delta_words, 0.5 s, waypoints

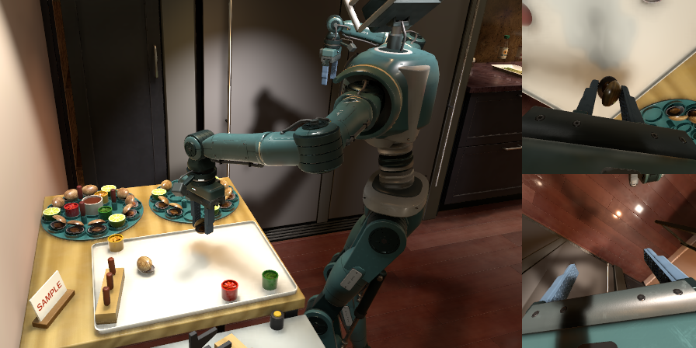R 288 413 1800, 0 100 0, -41 0 -91, 110. L -116 591 955, 1 100 -1, -73 1 68, 35. Base. Camera 671, 2 42 91, 100 -4 0

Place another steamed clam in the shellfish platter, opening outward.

R right 0 L left 37 up 1 away 128 cw 33 close 3 B500500500
